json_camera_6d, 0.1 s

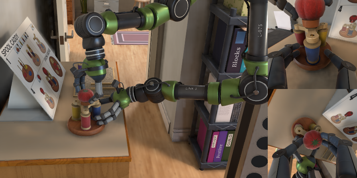R -160 16 1036, -32 73 60, -65 -63 43, 44, tips 0 -31 145, 12 30 147, -12 31 146. L -140 92 1102, -81 49 -32, -51 -33 80, 66, tips 0 41 146, 12 -42 146, -12 -42 146. Base. Camera 1629, 5 -88 -47
{"right": {"position": [-0.160, 0.016, 1.036], "rotation": [-0.692, 0.249, -0.678, -0.646, -0.633, 0.427], "gripper": 0.044, "thumb": [0.000, -0.031, 0.145], "index": [0.012, 0.030, 0.147], "middle": [-0.012, 0.031, 0.146]}, "left": {"position": [-0.140, 0.092, 1.102], "rotation": [-0.287, -0.808, -0.514, -0.510, -0.325, 0.796], "gripper": 0.066, "thumb": [0.000, 0.041, 0.146], "index": [0.012, -0.042, 0.146], "middle": [-0.012, -0.042, 0.146]}, "base": [0.000, 0.000, 0.000]}

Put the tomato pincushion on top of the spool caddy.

{"right": {"position": [-0.161, 0.017, 1.035], "rotation": [-0.966, 0.011, -0.258, -0.194, -0.689, 0.698], "gripper": 0.029, "thumb": [0.000, -0.016, 0.141], "index": [0.012, 0.017, 0.144], "middle": [-0.012, 0.018, 0.144]}, "left": {"position": [-0.140, 0.104, 1.106], "rotation": [-0.310, -0.799, -0.516, -0.514, -0.316, 0.798], "gripper": 0.075, "thumb": [0.000, 0.051, 0.146], "index": [0.012, -0.041, 0.146], "middle": [-0.012, -0.040, 0.147]}, "base": [0.000, 0.000, 0.000]}
